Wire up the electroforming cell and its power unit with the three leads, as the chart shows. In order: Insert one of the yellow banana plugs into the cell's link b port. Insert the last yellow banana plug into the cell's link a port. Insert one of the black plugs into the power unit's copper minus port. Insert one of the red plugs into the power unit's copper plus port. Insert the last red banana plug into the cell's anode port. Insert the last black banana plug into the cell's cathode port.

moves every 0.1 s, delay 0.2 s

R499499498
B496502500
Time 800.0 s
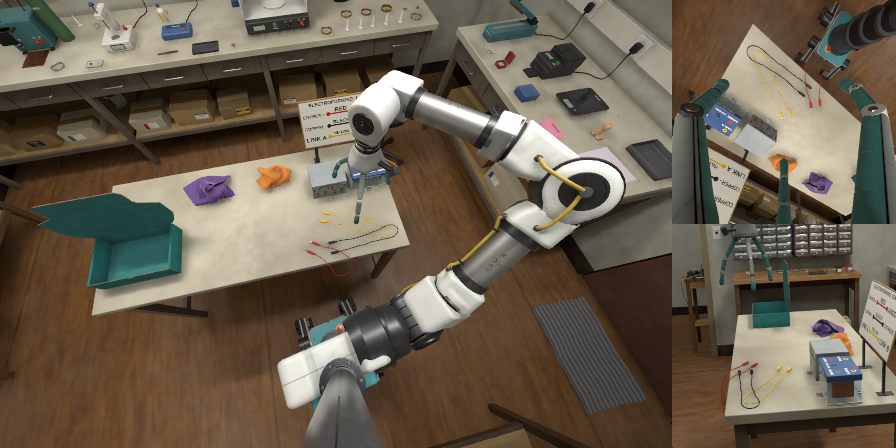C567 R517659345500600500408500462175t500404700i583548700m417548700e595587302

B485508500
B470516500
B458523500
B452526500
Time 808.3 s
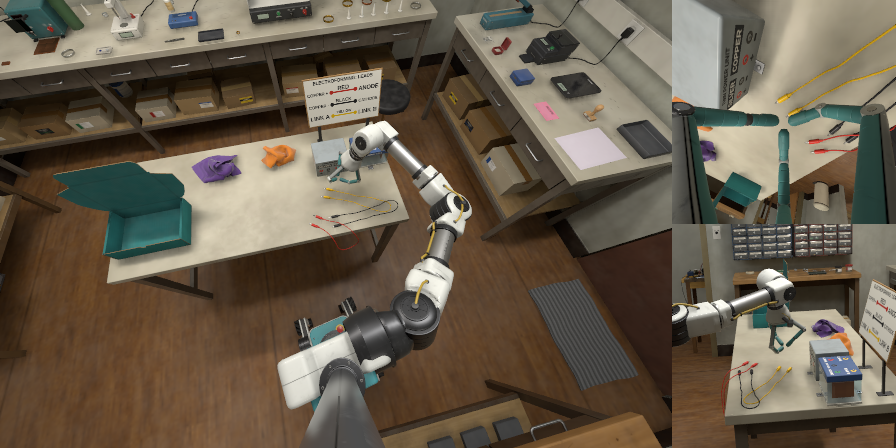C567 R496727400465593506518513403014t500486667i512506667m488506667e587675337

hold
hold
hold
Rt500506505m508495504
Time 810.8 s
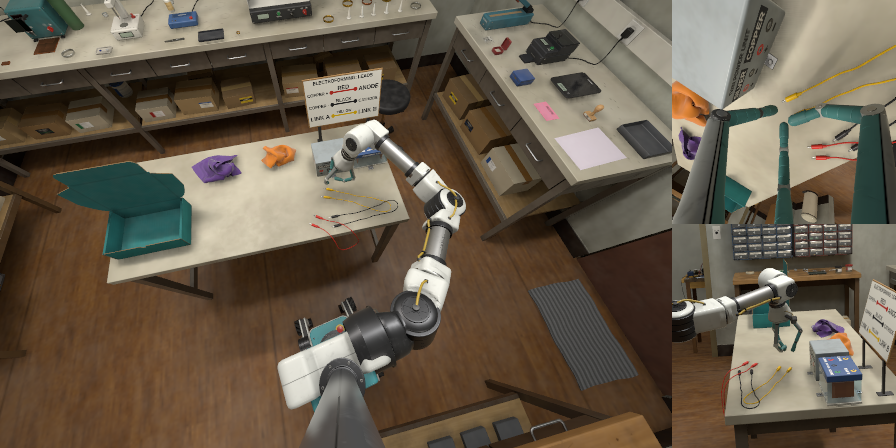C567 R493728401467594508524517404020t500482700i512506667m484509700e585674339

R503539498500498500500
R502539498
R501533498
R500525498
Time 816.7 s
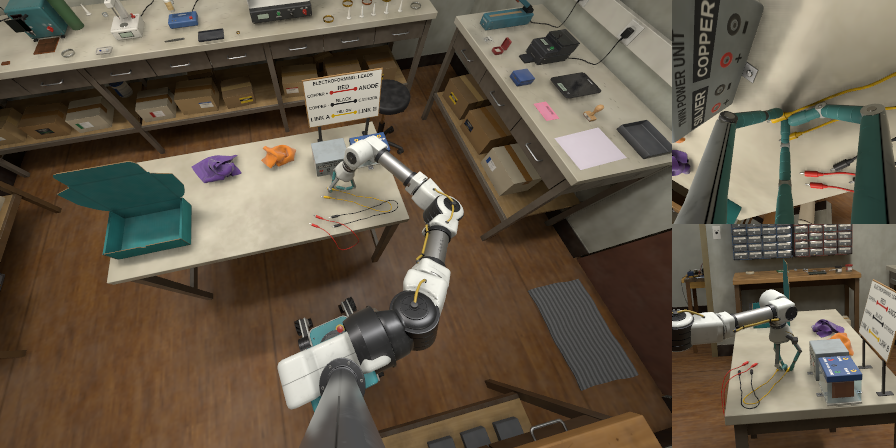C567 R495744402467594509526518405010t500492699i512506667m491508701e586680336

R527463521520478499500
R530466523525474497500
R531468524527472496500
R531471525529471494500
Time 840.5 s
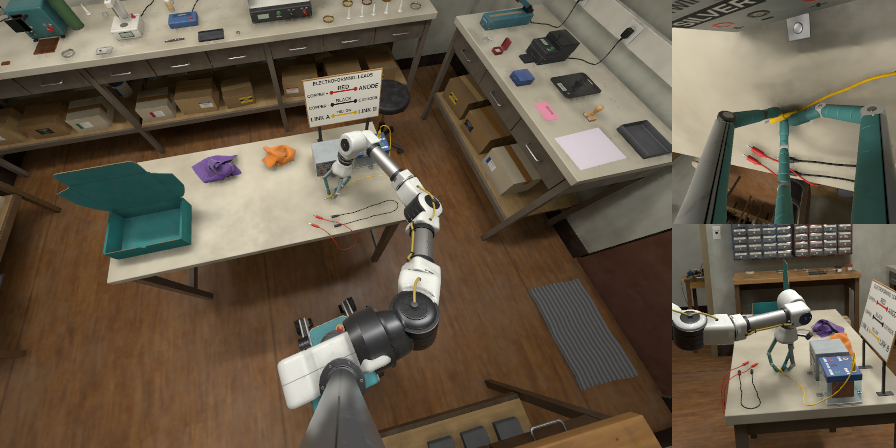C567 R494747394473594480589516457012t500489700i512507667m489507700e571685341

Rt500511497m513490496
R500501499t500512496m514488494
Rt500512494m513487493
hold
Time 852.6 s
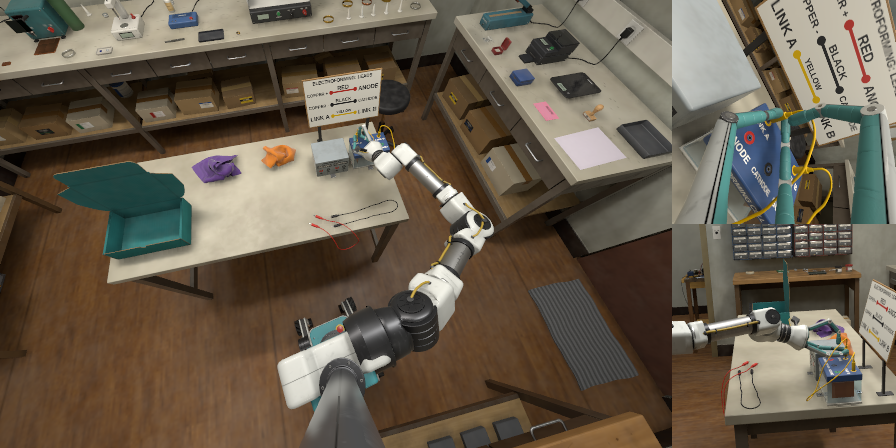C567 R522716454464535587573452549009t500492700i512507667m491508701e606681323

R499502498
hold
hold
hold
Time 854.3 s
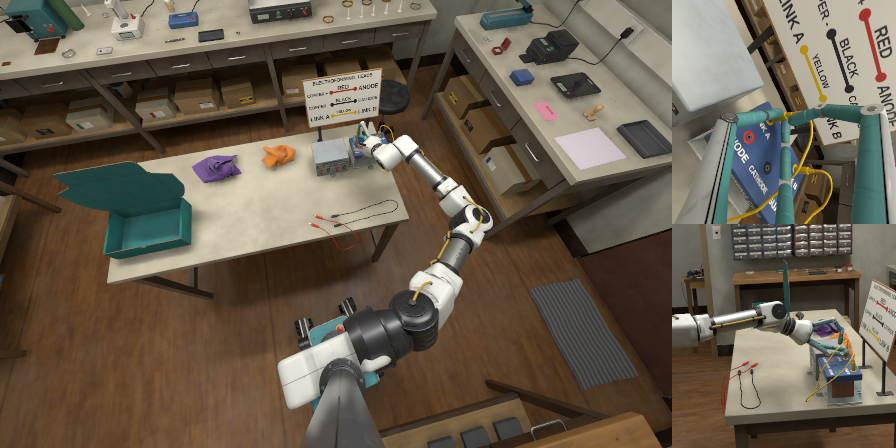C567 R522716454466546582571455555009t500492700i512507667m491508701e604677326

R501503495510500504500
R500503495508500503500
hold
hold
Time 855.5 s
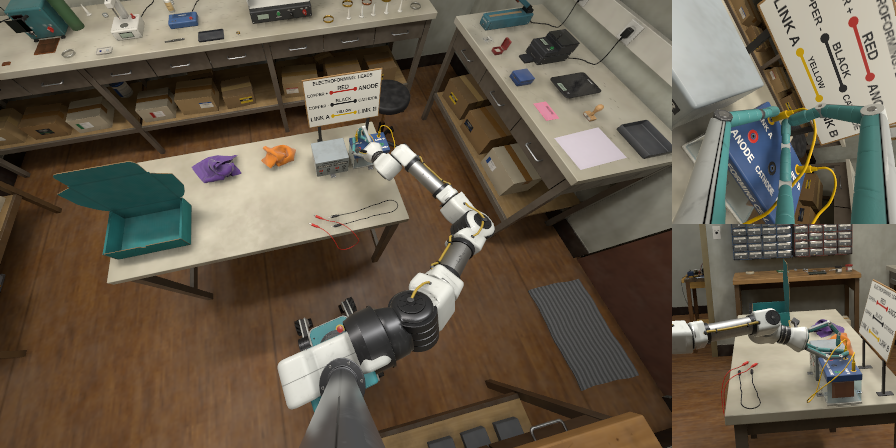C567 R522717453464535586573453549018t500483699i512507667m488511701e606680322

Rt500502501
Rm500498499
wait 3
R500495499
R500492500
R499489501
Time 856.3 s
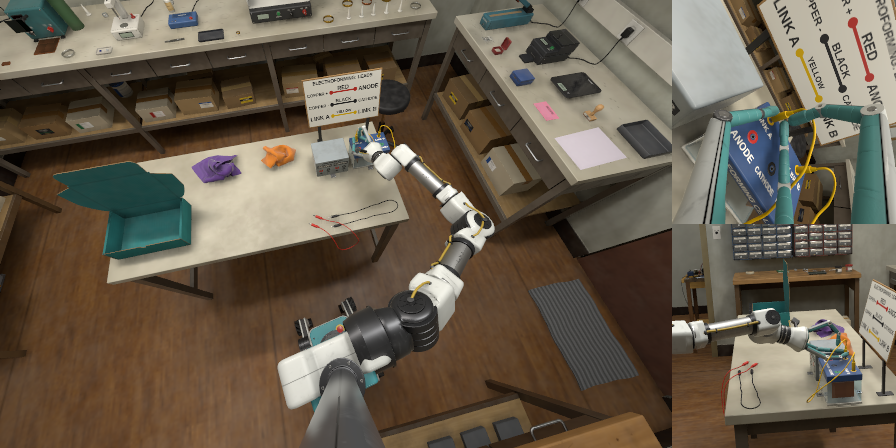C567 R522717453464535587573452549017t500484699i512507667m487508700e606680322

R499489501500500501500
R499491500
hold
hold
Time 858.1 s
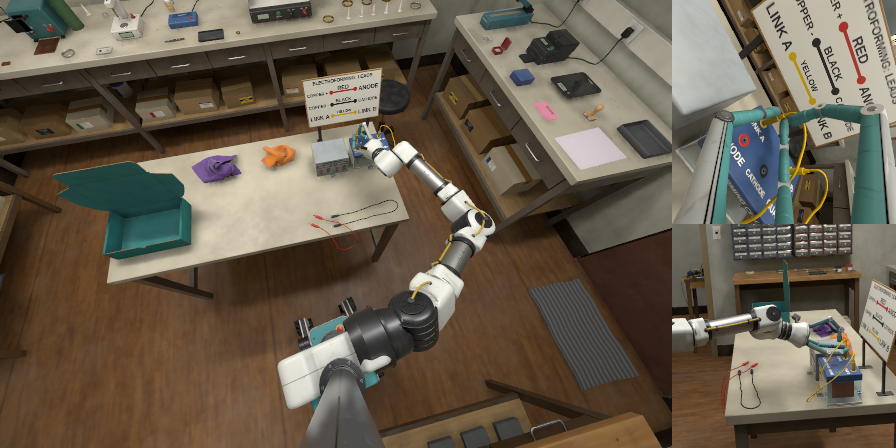C567 R522714454464535586573453549009t500490700i512507667m491506700e606679323

Rt500508498m508494497
Rt500510498m510492496
Rt500510497m512489494
Rt500510496m514486492
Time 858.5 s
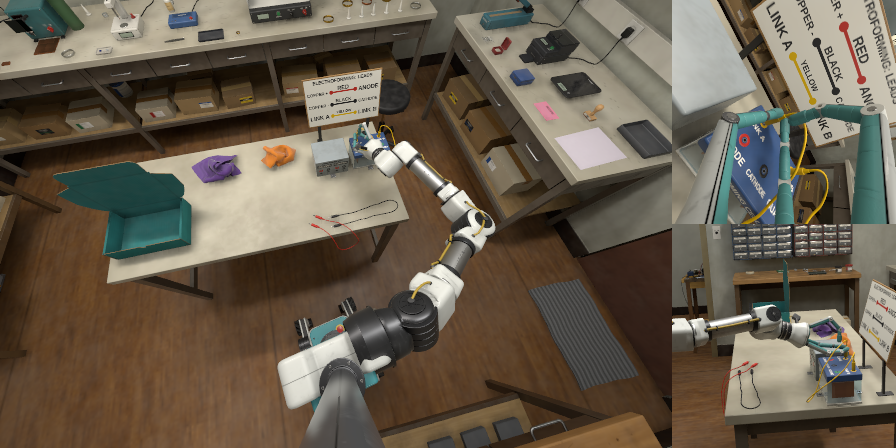C567 R522714454464535586573453550008t500493700i512507667m492506701e606679323

Rm516483491
hold
hold
R499501497
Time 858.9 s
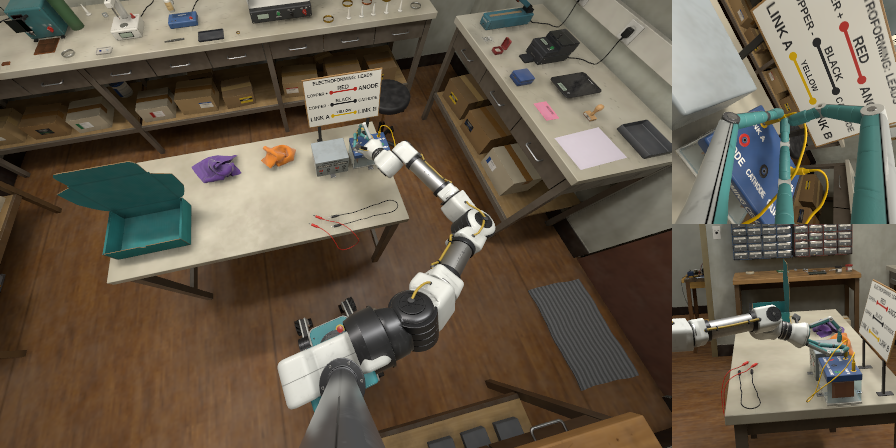C567 R522714454464535586573453549007t500493700i512507667m493505700e606679323

R500504497
R500507496
R500509496
R500511496t500501499m501496499
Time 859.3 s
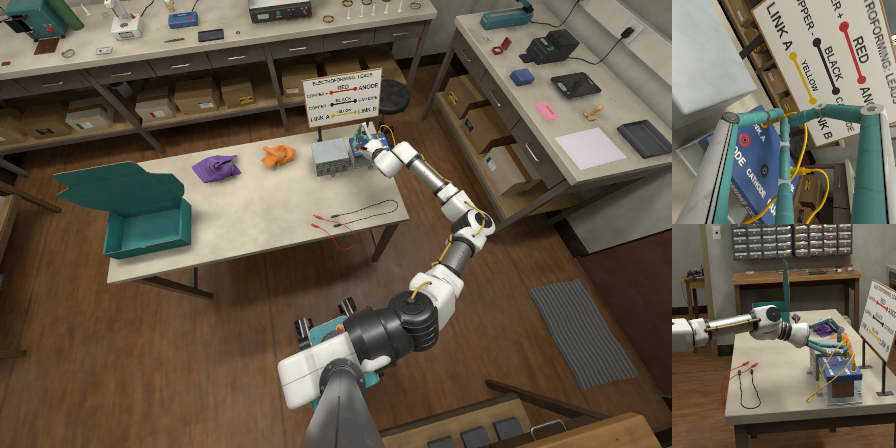C567 R522714454464534587573453549007t500493700i512507667m494506700e606679323

R500512496m501493499
R501511497m502489498
Rt500500501m503485497
R501508498499500499500m504481496
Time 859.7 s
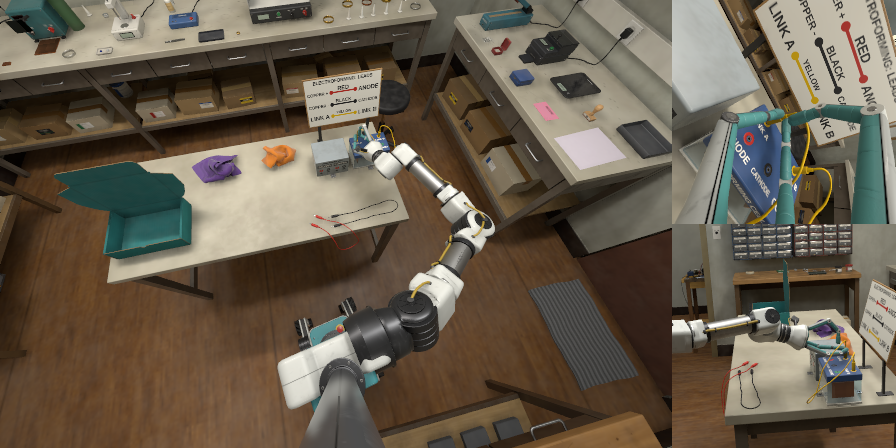C566 R522715454463534587573453549007t500494699i512507667m494508700e606680323

Rt500501501m504478494
hold
hold
R500509498
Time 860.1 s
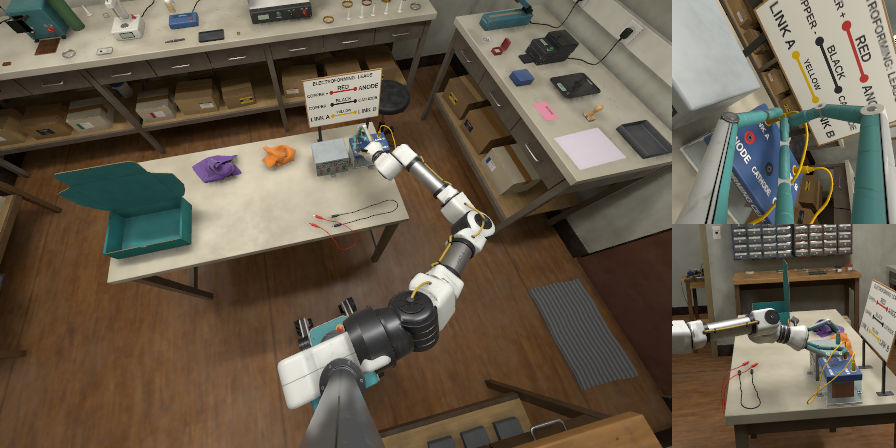C566 R522716454463533587573453549007t500491701i512507667m493504700e606680323

R500511497
hold
hold
Rt500504498m501499499
Rt500506497m502498499
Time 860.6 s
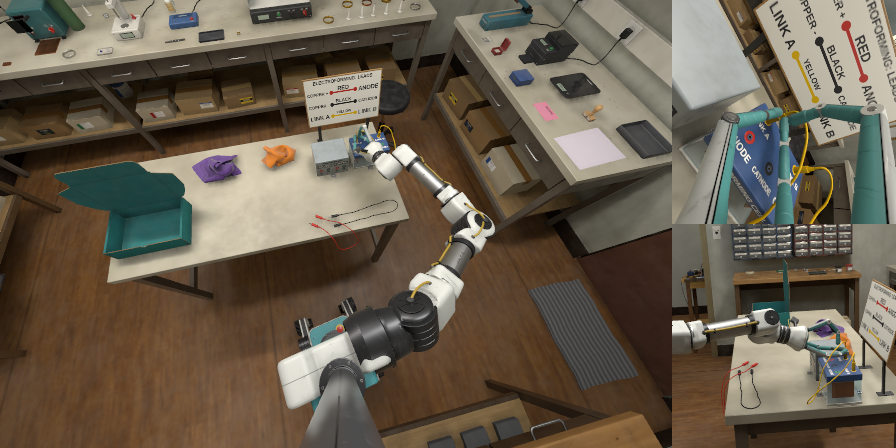C566 R522716454463533587573453549007t500491701i512507667m493504700e606680323

Rt500507496m503495498
Rt500505497m503489497
Rt500489499m495497498
Rm489500499
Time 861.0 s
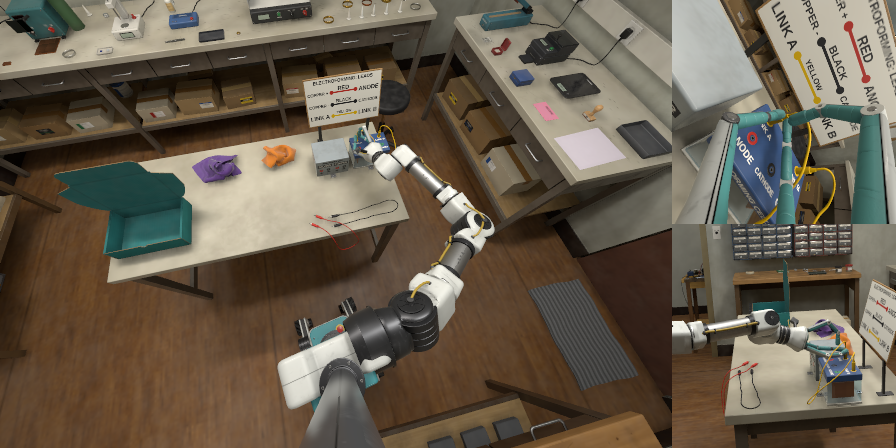C566 R522716454463533587573453549006t500496698i512507667m494509700e606681323

Rt500486500m485502499
Rt500488502m489505501
Rt500496502m499502501
Rt500502502m504499501
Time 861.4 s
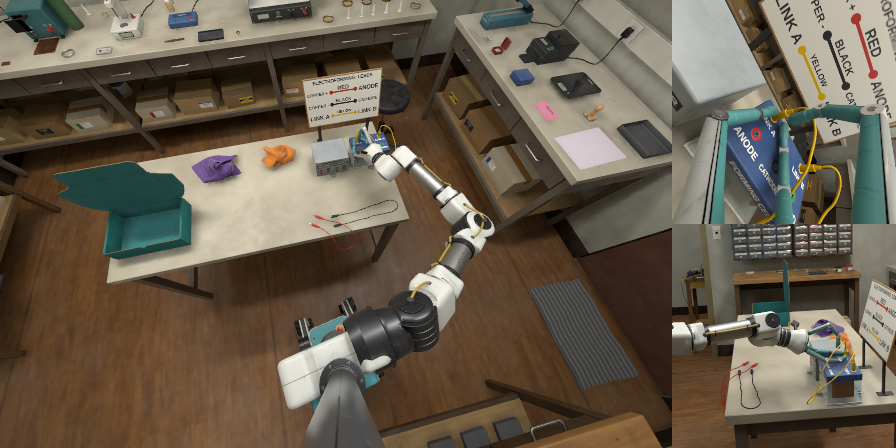C567 R522719453464535586573453550022t500482697i512507667m482510699e606681322

hold
Rt500503500m502498500
hold
hold
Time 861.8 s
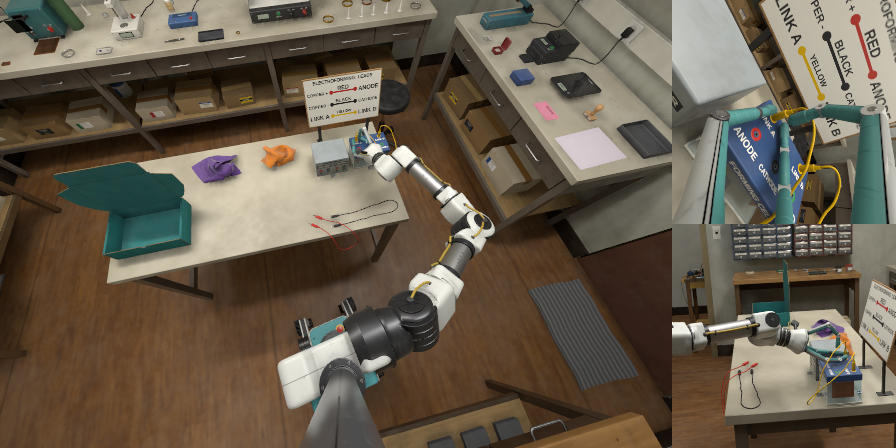C567 R522719453464535586573453550020t500482699i512507667m484509700e606681322

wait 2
R500495490
R501492479
R500490463
R497490449499500501500
R493492440492502506500
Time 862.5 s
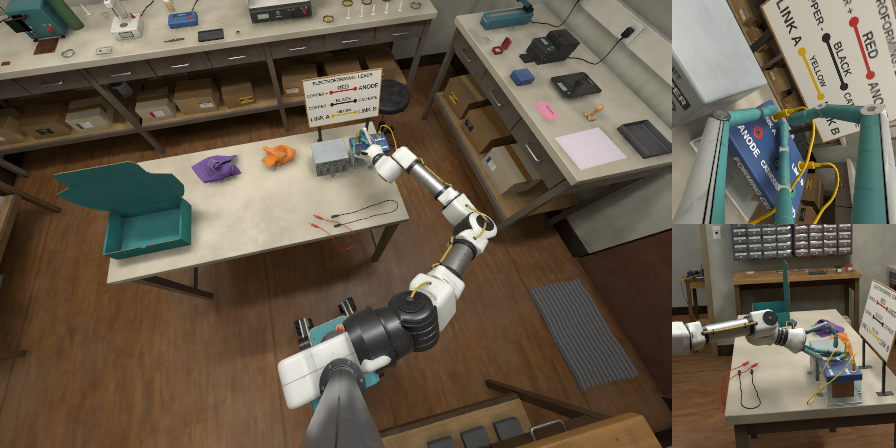C567 R523717448464535586573453550020t500482699i512507667m484509700e609680319

R490493437484504512500
R487495438476506517500
R485497441472507520500
R484499445469509521500
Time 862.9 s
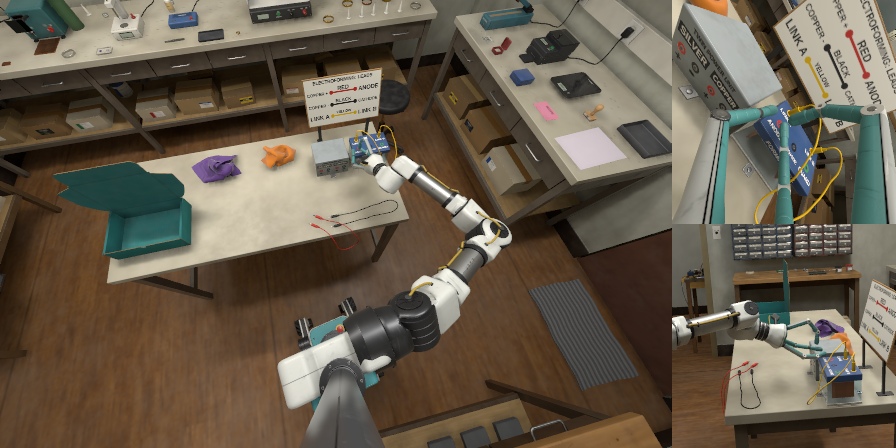C567 R521716430463542583579467552020t500482699i512507667m484509700e616676313

R484500448468511521500
R483501450466513521500e502491500
R482501451466514520500
R483501453465516518500
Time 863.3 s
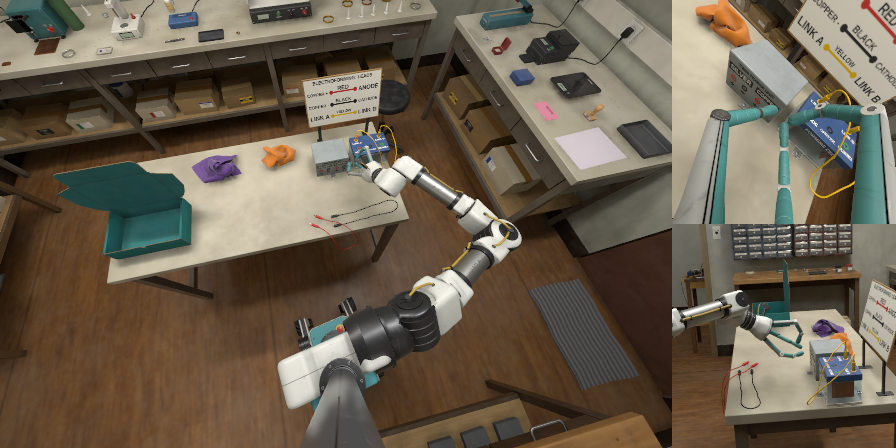C567 R516717414460559570588502548020t500482699i512507667m484509700e618673312

R483503454465517516500
R483503456464519515500
R482504457464520513500
R482504458464522511500
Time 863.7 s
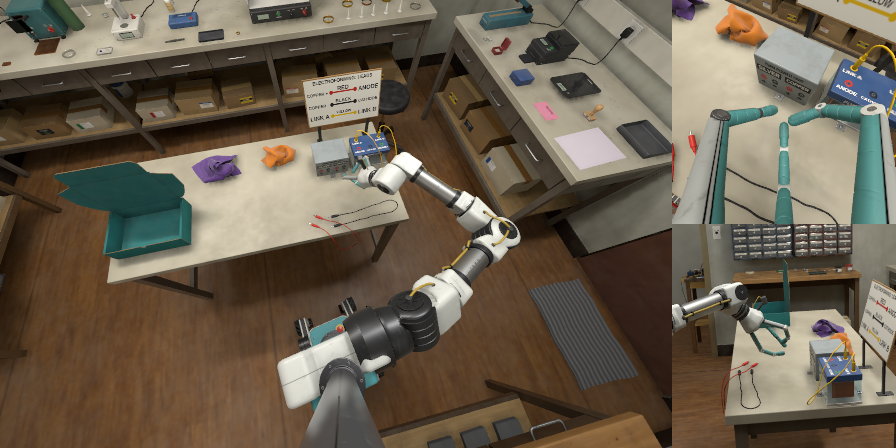C567 R511720399459574553591533525020t500482699i512507667m484509700e616673314

R482505459464523509500
R483505461464525507500
R483506462464526505500
R483507464464527503500
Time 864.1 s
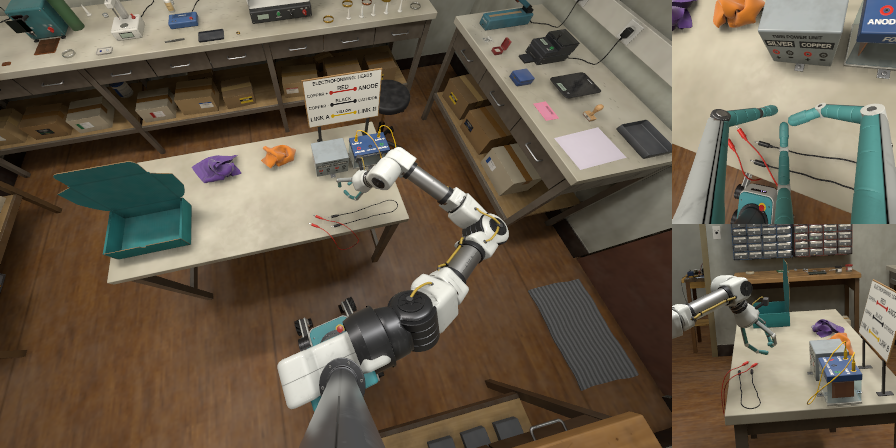C567 R506722385460586532588546487020t500482699i512507667m484509700e611677319

R483507466464527501500
R485508470466526499500
R487508475469524497500
R490508481475520497500
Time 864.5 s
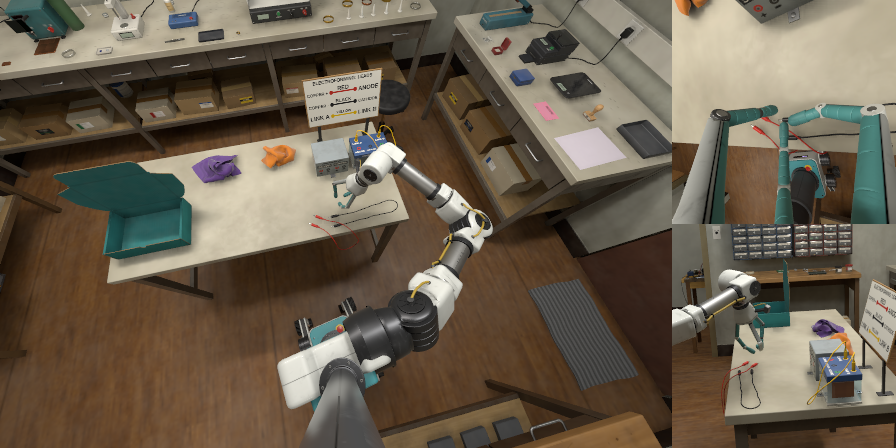C567 R501725373463593508577535447020t500482699i512507667m484509700e603681325

R493507487482515497500
R496505492489509498500
hold
R499500497498502499500
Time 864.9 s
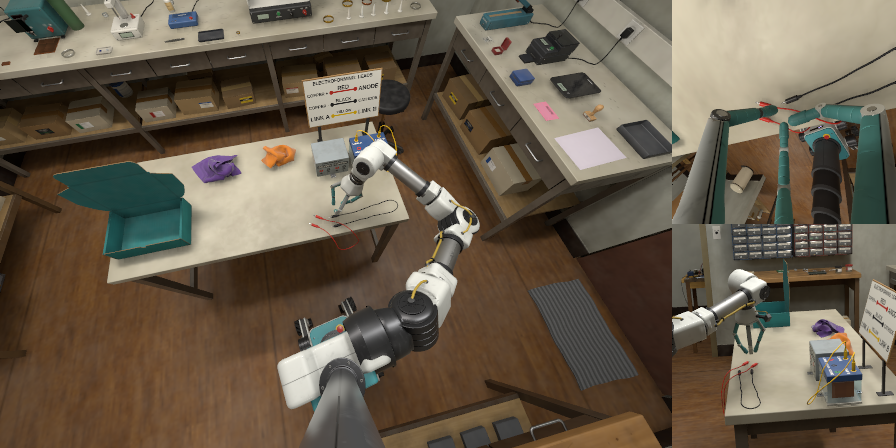C567 R499728367466594493567519428020t500482699i512507667m484509700e597684328

hold
hold
hold
hold
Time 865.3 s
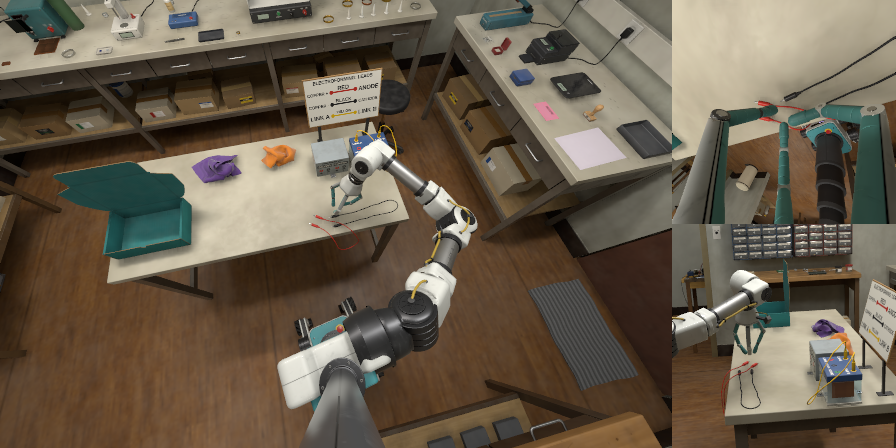C567 R499728367467594492566517426020t500482699i512507667m484509700e596684329

hold
hold
R500499499
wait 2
R501509500
R502520501
R503533501500499500500
R503540501
R502539500
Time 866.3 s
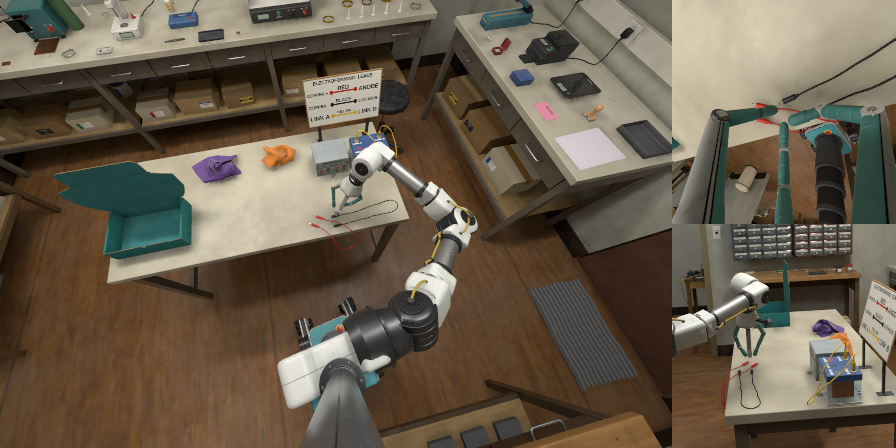C567 R500732367467594492566517426020t500482699i512507667m484509700e597685328

R501534500
R500525499
R499518498
hold
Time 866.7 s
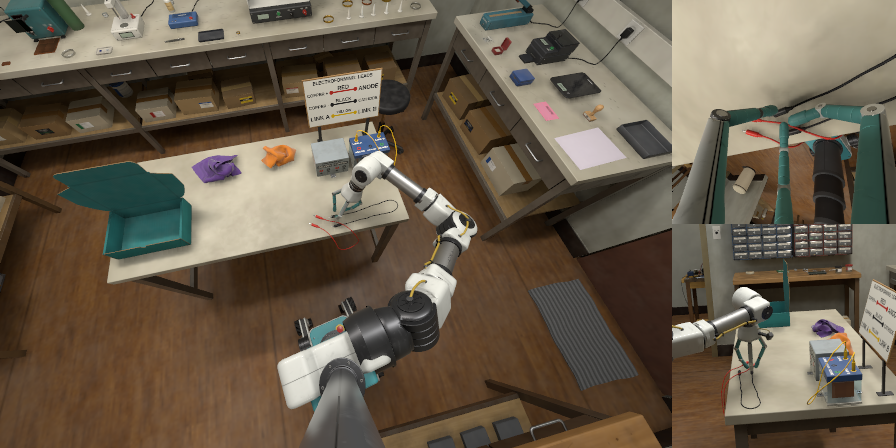C567 R501745368467594491566517427020t500482699i512507667m484509700e598689325

R499504499
hold
hold
hold
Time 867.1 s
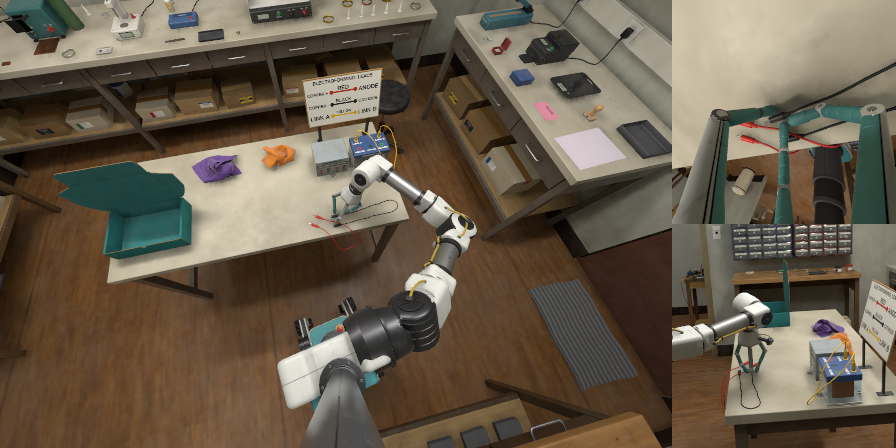C567 R501747368467594492566517427020t500482699i512507667m484509700e598690325

Rt500509500m508495500
hold
hold
Rt500505500m506496499
Rt500507499m509494498
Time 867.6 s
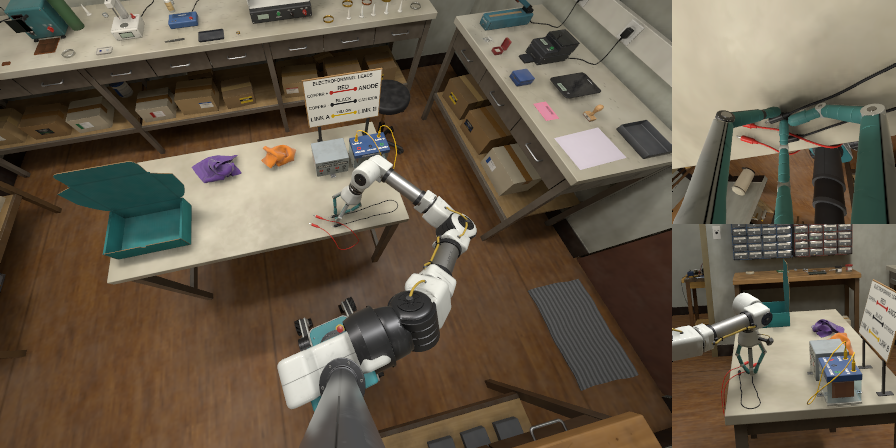C567 R500747368467594492566517427012t500489700i512507667m489507700e598690325

Rt500510498m512492496
Rt500511496m514490494
Rt500512495m515488493
Rt500512494m514486493
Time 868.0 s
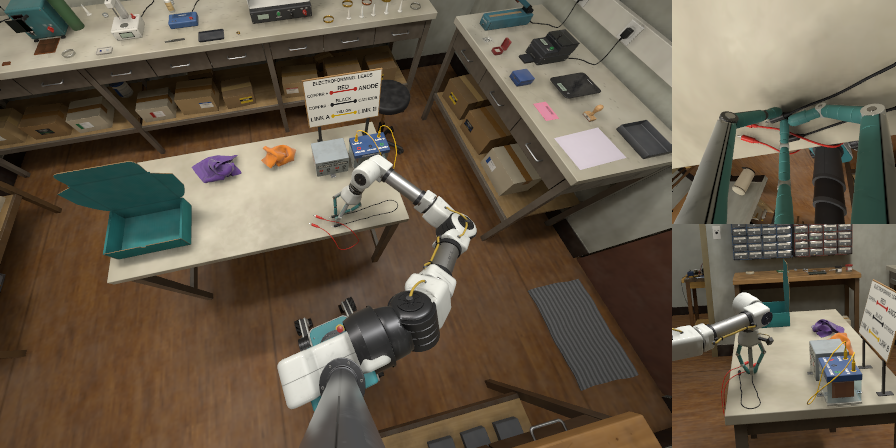C567 R500747368467594492566517427011t500490701i512507667m490507701e598690325

hold
hold
Rt500490500m493504500
Rt500491500m490506500
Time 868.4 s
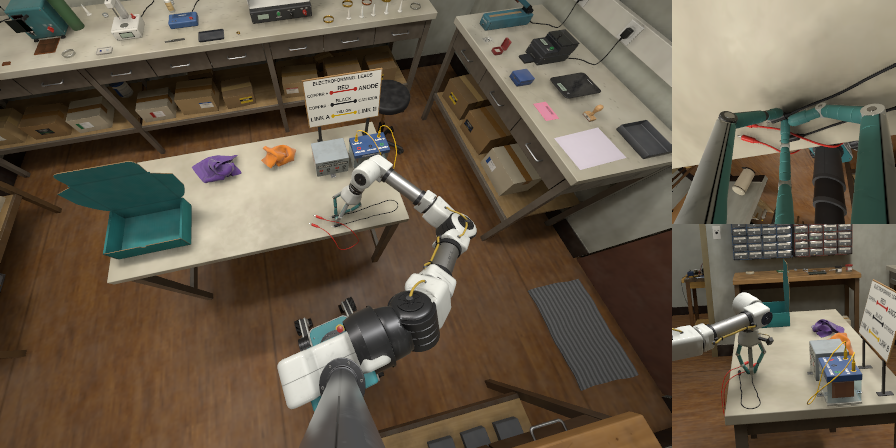C567 R500747368467594492566517427009t500492699i512507667m491508701e598690325

Rt500490500
Rt500494500m493505500
Rt500499501m501499500
Rt500502501m504496499
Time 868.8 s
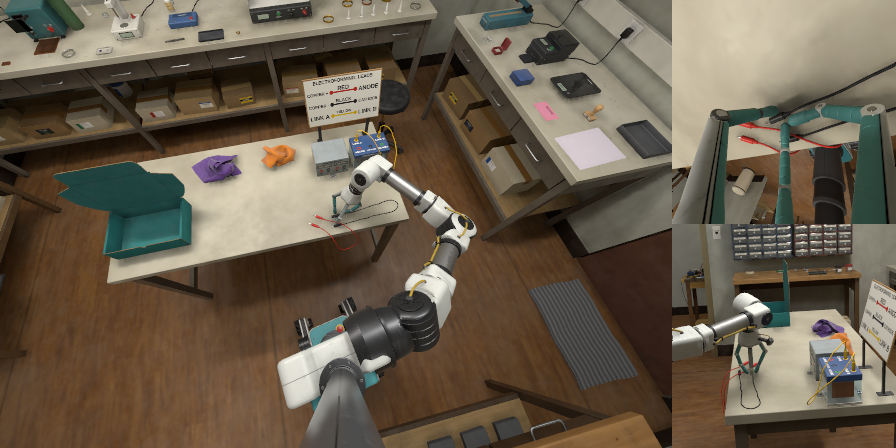C567 R501747368467594492566517427024t500481698i512507667m482513701e598690325

hold
Rm502497499
hold
hold
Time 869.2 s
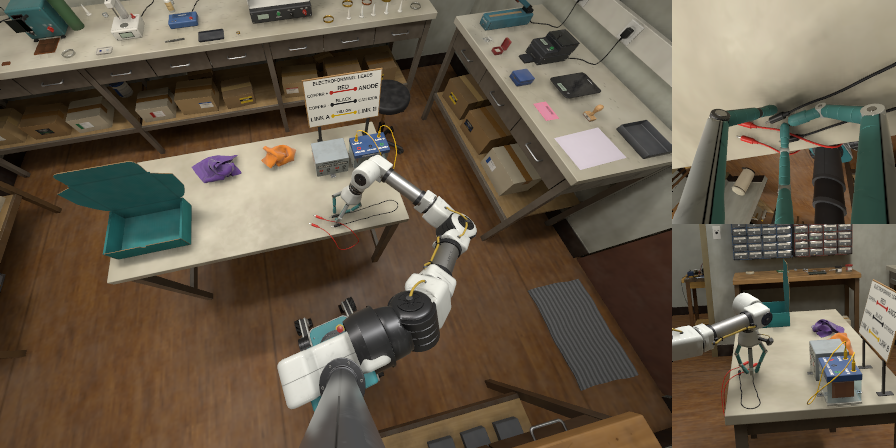C567 R501747368467594492566517427020t500482699i512507667m485509699e598690325

R500497499
R500496499500499500500
R500495500500496500500
R500497500500493500500
R499499501
R499501500
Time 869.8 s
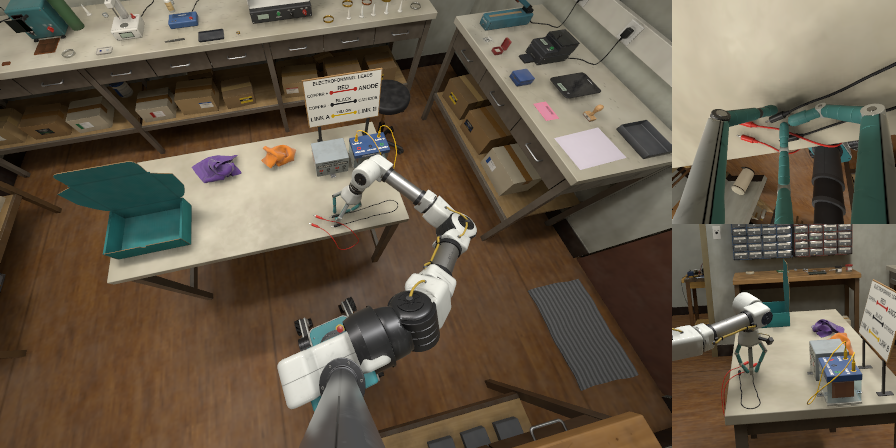C567 R501747368467594491568517428020t500482699i512507667m485509699e598690325

hold
hold
hold
hold
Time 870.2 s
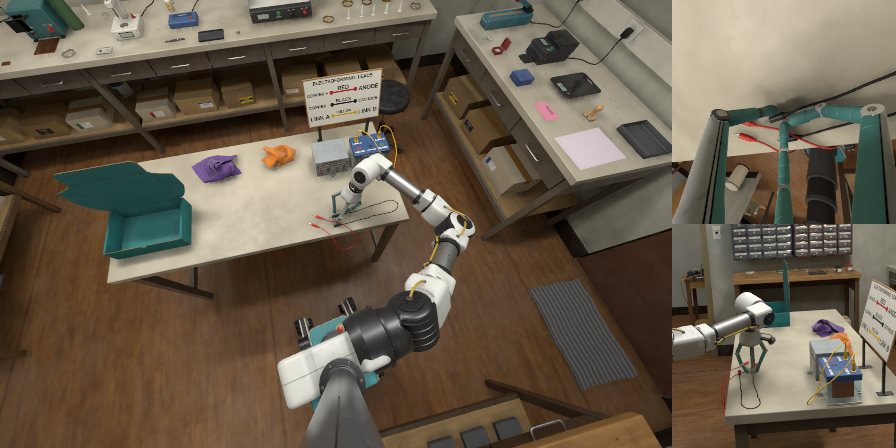C567 R501747368468594489571517431020t500482699i512507667m485509699e597690326

Rt500509500m508495500
hold
Rt500507500
Rt500505499m505497499
Rt500507499m507494498
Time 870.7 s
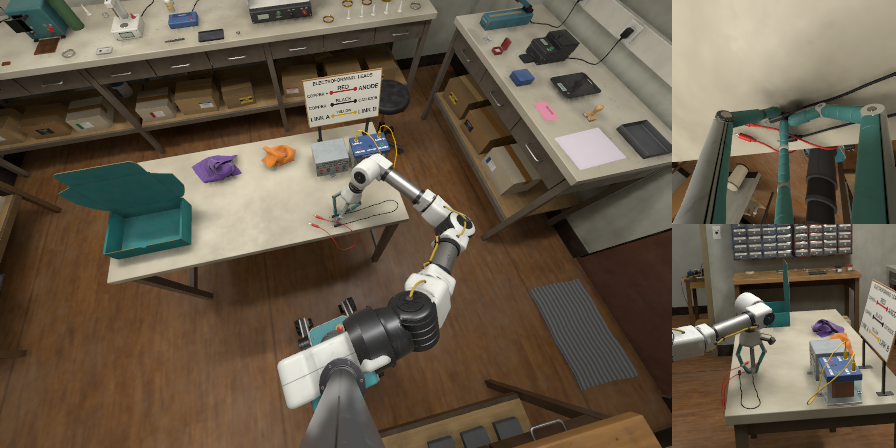C567 R501747368468594489571517431012t500488700i512507667m490507700e597690326

Rt500509498m510492497
Rt500511497m512490496
Rt500512496m513488495
Rm513486493
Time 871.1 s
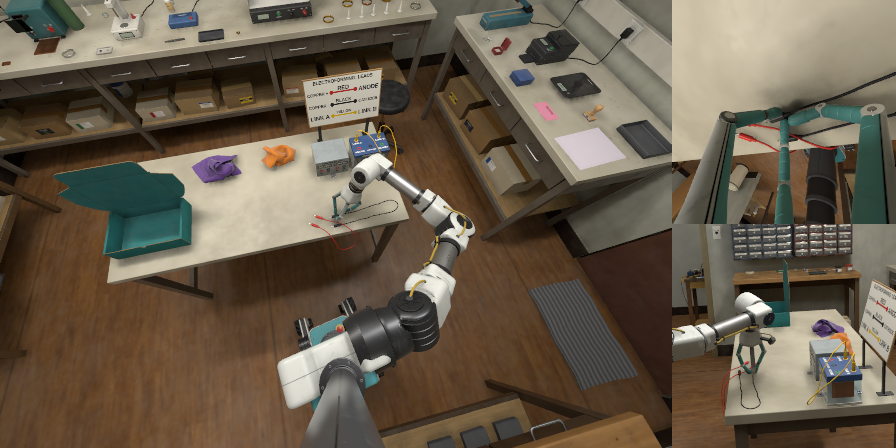C567 R501747368467594490571517431010t500490700i512507667m491507701e597690326

hold
hold
hold
hold
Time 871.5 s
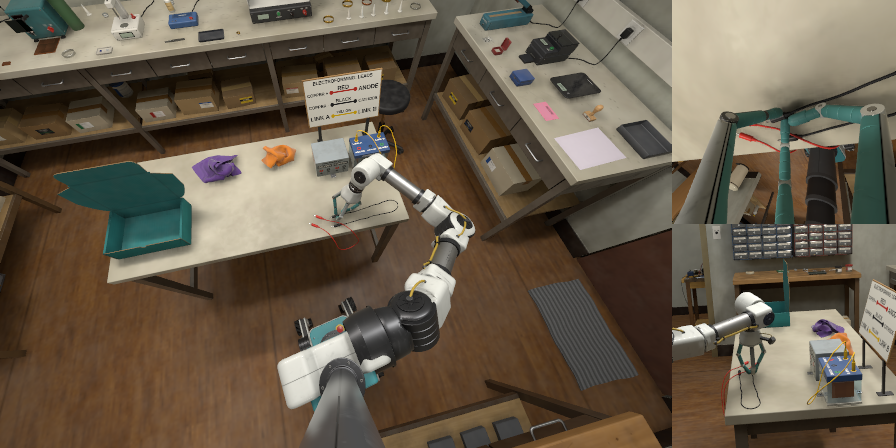C567 R501747368467594489571517431009t500491700i512507667m492507701e597690326

hold
R500491500
R501482502500501499500
R503472508500508498500
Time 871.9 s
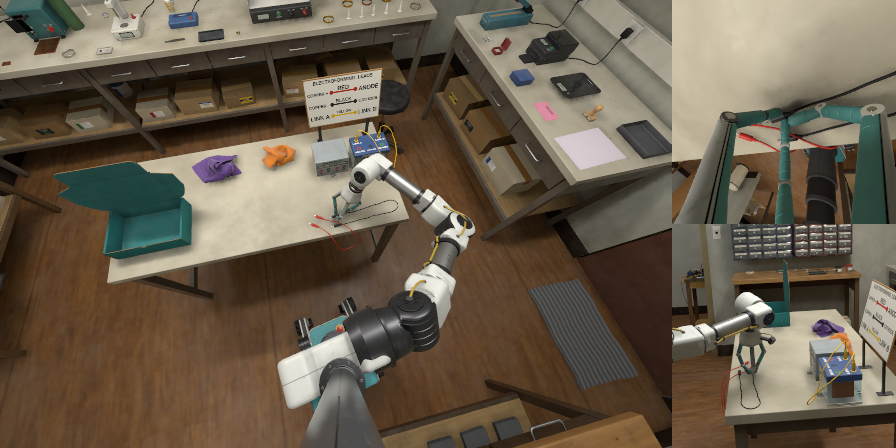C567 R501747368468594489571517431009t500491700i512507667m492507701e597690326

R505467514499517496500
R507468522499529494500
R509472527499538493500
R510479531500544493500
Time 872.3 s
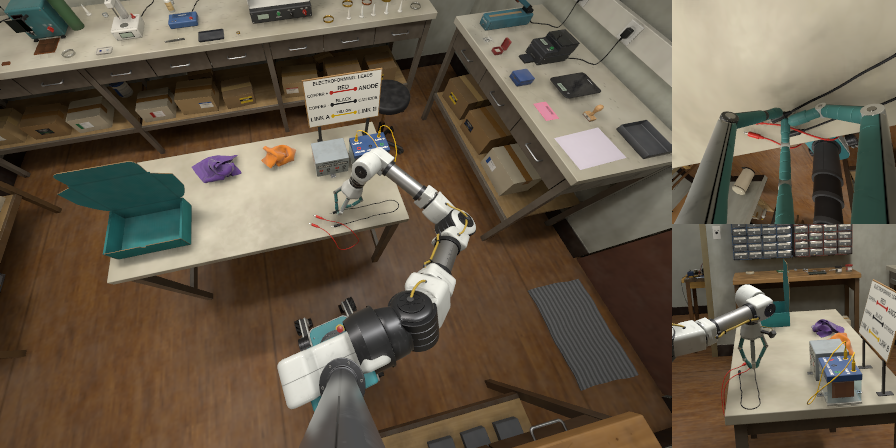C567 R502738372469595493561514422009t500491700i512507667m492507700e596686328

R510484533500547493500
R510489534501549495500
R509493535502550496500
R509496536504550498500
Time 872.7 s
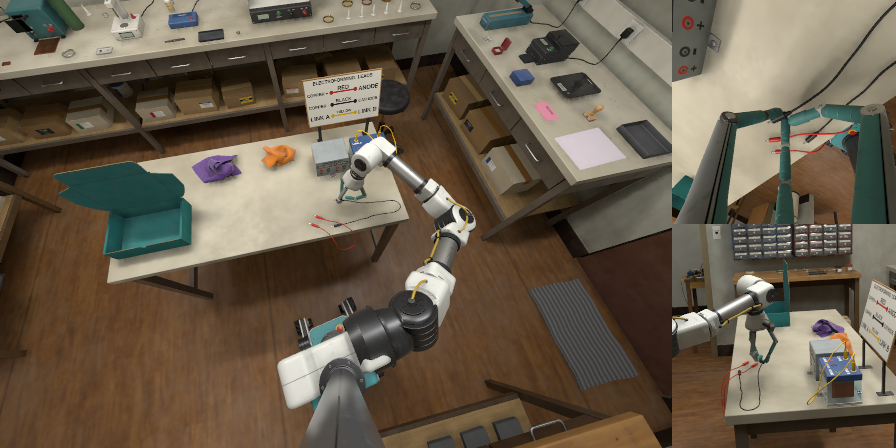C567 R506733384476597506519511402009t500491700i512507667m492507700e594683330

R509499537505550500500
R508501539506549501500
R507504539506548503500
R505506539506544504500
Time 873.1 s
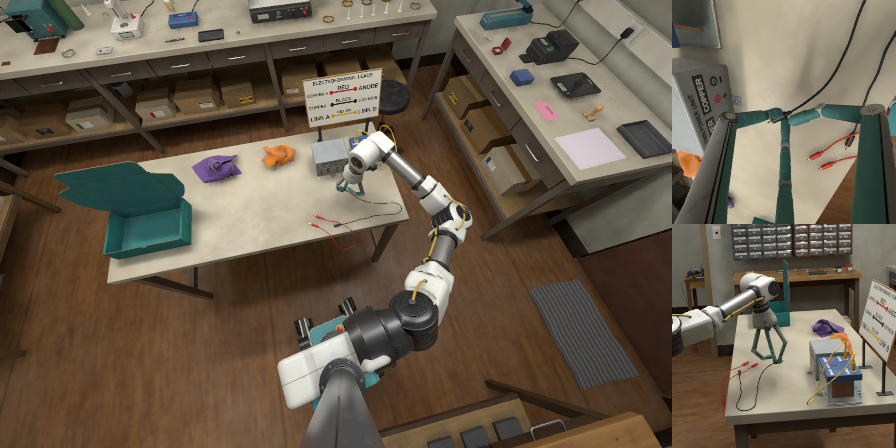C567 R509733396484597520468514406009t500491700i512507667m492507700e592683332

R504508537506538504500
R502509533505527503500
R499509528504516502500
R498507519
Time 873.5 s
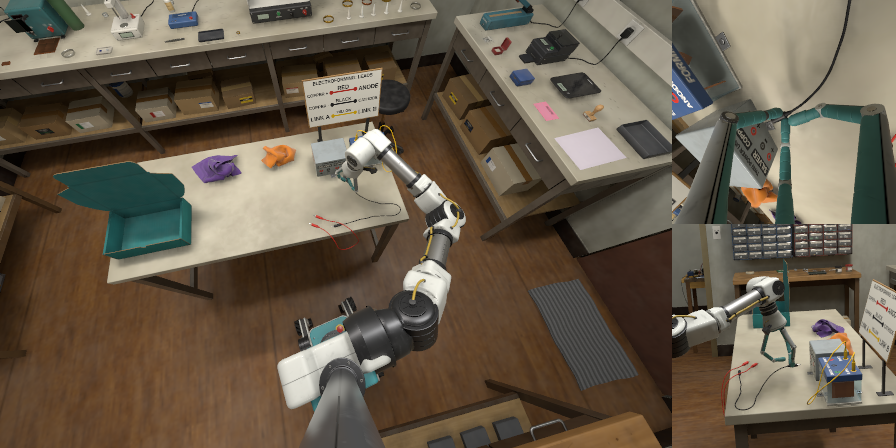C567 R511735409492595531432517429009t500491700i512507667m492507700e587685334

hold
hold
R500499500501501500500
hold
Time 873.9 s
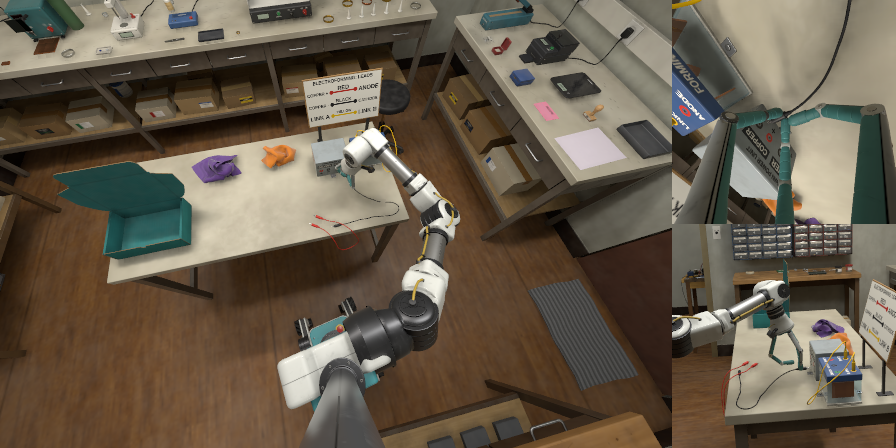C567 R511737414493594533427517434009t500491700i512507667m492507700e585685335

hold
R499498499500500500500
hold
R499498499
hold
